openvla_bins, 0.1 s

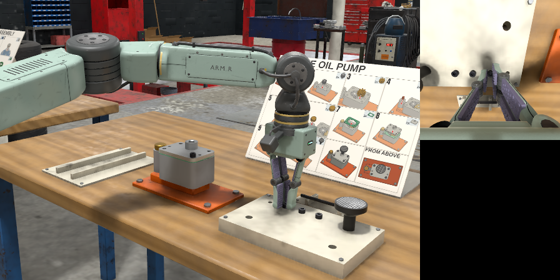R 148 113 969, -2 96 27, -76 -19 62, 9. Base. Camera 420, 1 -96 -28

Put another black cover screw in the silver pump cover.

128 119 126 128 126 127 0 128 128 128
